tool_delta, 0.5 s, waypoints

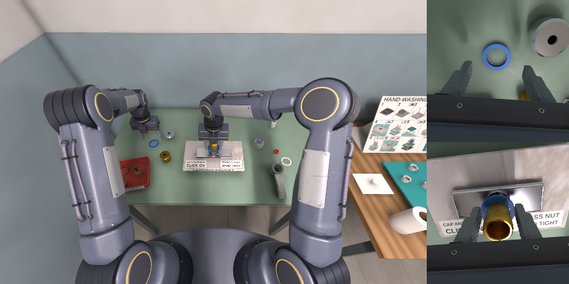R 1 589 434, 0 100 0, 100 0 -2, 47. L -293 639 527, 0 100 0, 100 0 0, 72. Base. Head 0 52. Camera 693, 0 79 61, 100 0 0

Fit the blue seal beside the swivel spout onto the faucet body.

R500501531500500500490 L500500500 E500500
